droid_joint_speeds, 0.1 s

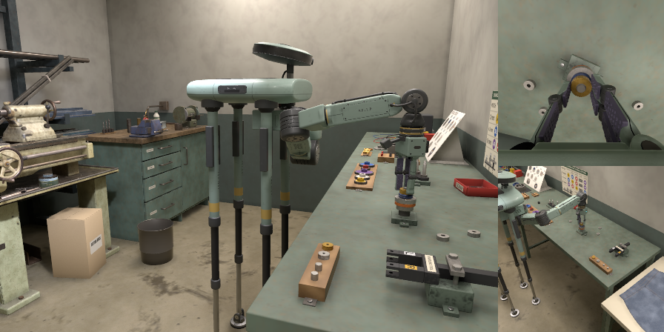R joints 90 112 -80 85 111 -101 -24, 613 -368 967, 0 0 -100, -39 92 0, 34. Torso joints 572. Base. Camera 560 -1507 1241, -36 91 -20, 93 36 0

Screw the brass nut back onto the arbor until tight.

[-0.03, -0.14, 0.15, -0.01, -0.15, -0.14, 2.21, 0.79, -0.002, 0.000, 0.000, 0.00]
